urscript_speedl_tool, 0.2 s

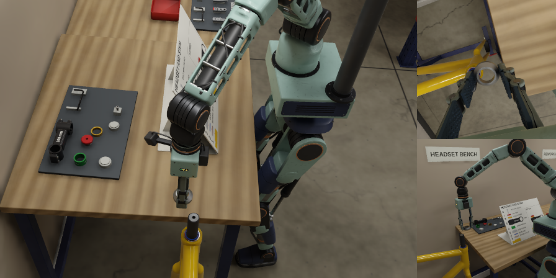R 16 966 671, 0 100 0, 5 0 100, 48. Base. Camera 1167, 6 75 66, 100 -8 0

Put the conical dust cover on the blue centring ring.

speedl(in_tool([-0.100, -0.151, 0.022, 0.00, 0.00, 0.00]), a=5)
rq_move(184)
set_base([0.000, 0.000, 0.00])
